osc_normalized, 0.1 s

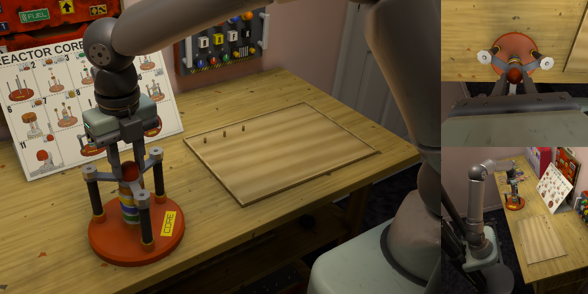R 378 419 1018, 0 0 -100, 12 -99 0, 33. Base. Camera -211 582 1479, 70 -42 -58, -51 -86 1

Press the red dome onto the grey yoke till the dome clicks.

[0.000, 0.000, -0.006, 0.000, 0.000, 0.000, 1.00, 0.000, 0.000, 0.000]
